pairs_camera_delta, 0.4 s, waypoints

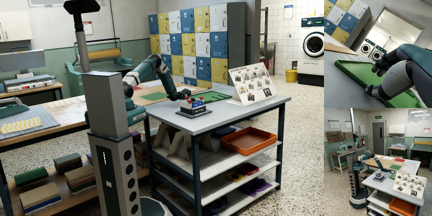R 215 -88 2256, 39 49 78, 49 -83 27, 30, tips 15 24 124, 23 69 126, 6 70 125. Base. Camera 624, -8 -95 -29

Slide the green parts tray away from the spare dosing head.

position x=+35 y=-8 z=+15 rotation rx=+1.3 ry=+1.4 rz=-0.9 grip=-1 thumb thumb_x=-1 thumb_y=+1 thumb_z=+0 index index_x=+0 index_y=+0 index_z=+0 middle middle_x=+0 middle_y=+0 middle_z=+1 | base forward=+0 left=+0 turn_left=+0.0
